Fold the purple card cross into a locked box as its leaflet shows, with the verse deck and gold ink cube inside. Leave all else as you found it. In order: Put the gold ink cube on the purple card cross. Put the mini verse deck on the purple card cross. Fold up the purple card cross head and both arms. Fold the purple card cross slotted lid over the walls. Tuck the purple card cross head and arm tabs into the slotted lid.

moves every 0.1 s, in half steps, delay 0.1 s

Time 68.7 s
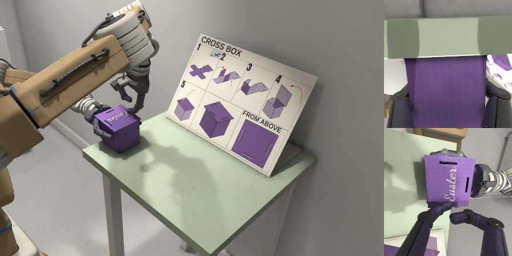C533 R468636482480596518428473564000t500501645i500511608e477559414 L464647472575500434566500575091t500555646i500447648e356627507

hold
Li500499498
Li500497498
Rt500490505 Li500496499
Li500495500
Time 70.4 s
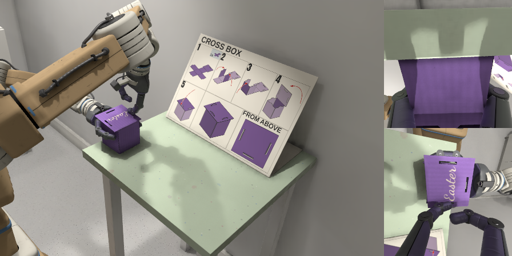C533 R468636482480596518428473564000t500500646i500511608e477559414 L466647470575500434566501575077t500547646i500454647e358627507

Lt500492500i500513499
Lt500491500i500515499
Rt500488505 Lt500490500i500516499
Lt500489499i500517498
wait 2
R496500496
R494494495
R488494489
R482498484t500492504e503492494
R475502480t500495503
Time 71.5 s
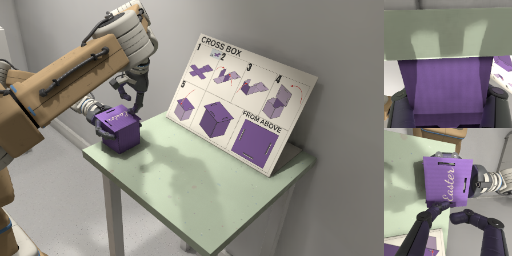C533 R467635481480596518428473564000t500495648i500511608e477558413 L466647470575500434566500575075t500546646i500454647e358627506

R469508477t500496502
R474512481
R482518487t500499501
R491520489t500500501
R497522489t500499501
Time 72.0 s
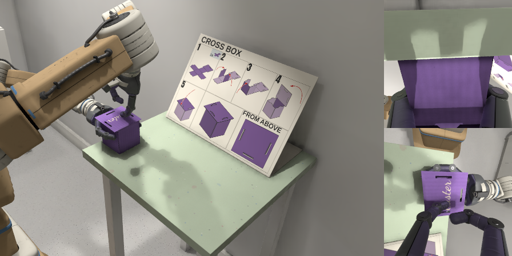C533 R463636478481596518428474564000t500496648i500511608e479557410 L466647470575500434566500575075t500546646i500454646e358627506

R498520490t500498501
R500516492
hold
Rt500491504
Rt500490505
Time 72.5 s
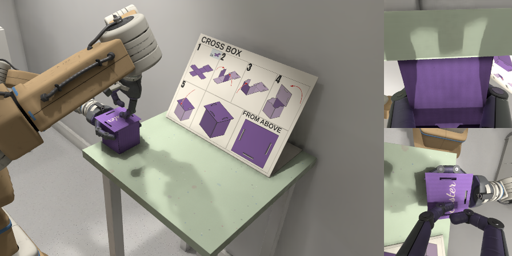C533 R464637476480596518428473564000t500504644i500511608e481558409 L466647470575500434566500575075t500546646i500454646e358627506

Rt500489505
Rt500489506 Lt500508499i500491500
Rt500488506 Lt500510499i500487499
Rt500488506 Lt500510499i500485498
Rt500487506 Lt500507499i500484497
Rt500487507 Lt500503500i500488498
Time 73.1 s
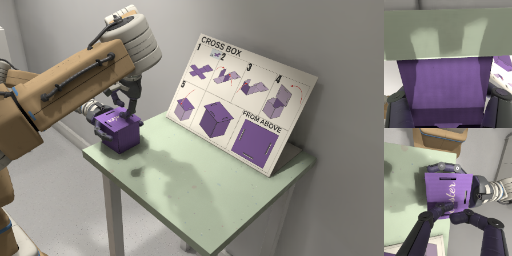C533 R463637476480596518428473564000t500503644i500511608e481558409 L466647470575500434566500575100t500556645i500439645e358627506

R497510494t500486507 Li500497501
Rt500486507 Lt500500501i500502502
Rt500485507 Lt500500501i500505502
Lt500501501
Rt500484507 Lt500504501i500502501
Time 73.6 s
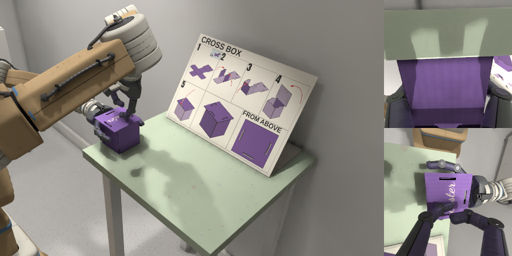C533 R463637476480596519428473563000t500503644i500511608e481558409 L466647470575500434566500575105t500558646i500436646e358627506

Lt500505500
Rt500483508
hold
Rt500483508 Lt500495501i500508501
Li500512502
Rt500482508 Li500514502
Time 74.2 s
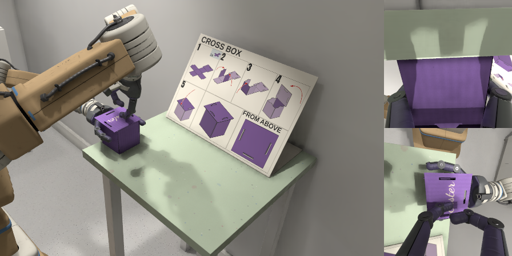C533 R463637476480596519428473563000t500502644i500511608e481558409 L466647470575500434566500575106t500562646i500439647e358627506

Lt500497500i500513501
Rt500482508 Li500509500
Rt500481508 Lt500498500i500504499
Lt500498500i500498498
Lt500498500i500494497
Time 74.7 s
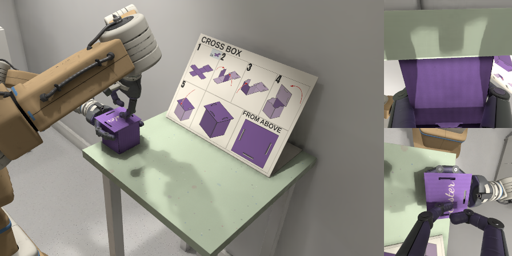C533 R463637476480596519428473563000t500502644i500511608e481558409 L466647470575500434566501575086t500556647i500453648e358627506

Rt500481508 Lt500497499i500494496
Lt500497499i500493497
Li500497499
Rt500480508 Lt500499500i500501502
Li500503503
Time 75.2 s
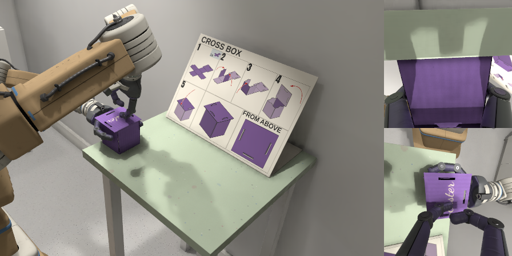C533 R463637476480596519428473563000t500502645i500511608e481558409 L466647470575500434566500575090t500552646i500445644e358627506

R497512494 Li500504502
R496508496
R494506497 Li500504501
R494504497 Li500504501
R496504496t500483507
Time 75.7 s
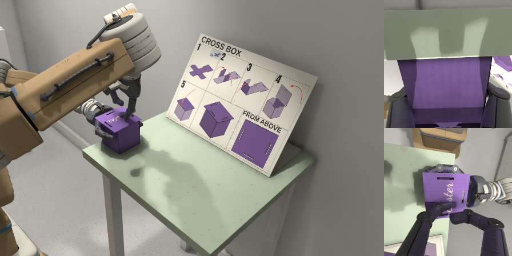C533 R463636477480596518428473563000t500499646i500511608e481557409 L466647470575500434566500575086t500552646i500449646e358627506

R496506496t500485507 Li500502501
R496506496 Li500500501
Rt500488505 Li500498500
Rt500489505 Li500497499
Li500496498
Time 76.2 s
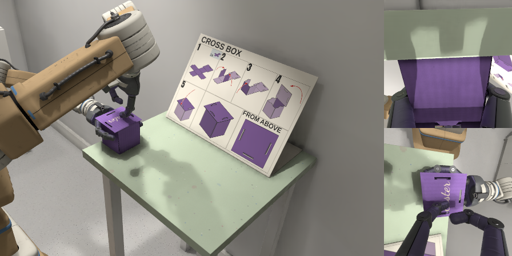C533 R462635477480596518428473563000t500495649i500511608e480557410 L466647470575500434566500575085t500552646i500450648e358627506

Rt500490504 Li500497498
Rt500491503
Rt500492503 Li500501500
Rt500492503 Li500502501
hold
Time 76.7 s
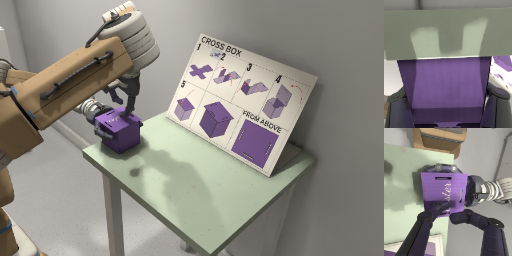C533 R462636477480596518428473564000t500497648i500511608e480557410 L466647470575500434566500575088t500552646i500446645e358627506

Rt500492503 Li500503501
R497506497t500493503 Li500504502
R497502497 Li500504502
Rt500494503
R496500496
Rt500495502 Li500501499
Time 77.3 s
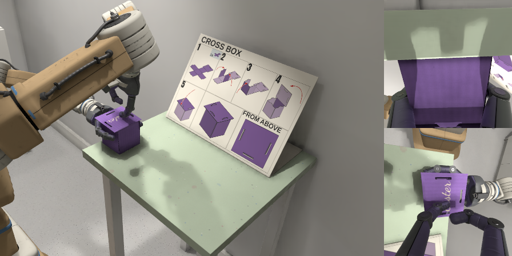C533 R462636477480596518428473564000t500496648i500511608e480557410 L466647470575500434566501575084t500552646i500450648e358627506

Rt500496501 Li500499498
Rt500497501 Li500497497
Rt500498501 Li500496497
R497502497t500499500 Li500496498
Rt500499500 Li500497500
